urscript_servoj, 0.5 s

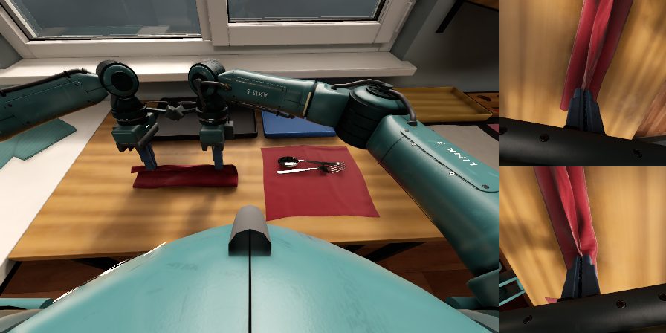R joints 82 -3 -85 68 -85 97 -20, 420 82 49, -26 0 -97, 97 3 -26, 2. L joints 81 53 -84 100 96 -100 -41, 415 262 50, -26 0 -96, -96 -3 26, 2. Torso joints 311. Base. Head 0 52. Camera 105 0 432, 62 0 -78, 0 -100 0
servoj([1.4290, -0.0490, -1.4871, 1.1953, -1.4901, 1.6884, -0.3430]) # right
rq_move(251) # right
servoj([1.4066, 0.9302, -1.4621, 1.7446, 1.6675, -1.7468, -0.7119]) # left
rq_move(251) # left
set_torso([0.311])
set_base([0.000, 0.000, 0.0000])
set_head([0.0007, 0.8994])

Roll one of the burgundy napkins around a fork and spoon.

servoj([1.4269, -0.0640, -1.4866, 1.1427, -1.4852, 1.6957, -0.3803]) # right
rq_move(255) # right
servoj([1.4292, 0.9094, -1.4953, 1.6986, 1.6818, -1.7422, -0.7358]) # left
rq_move(255) # left
set_head([0.0007, 0.8983])
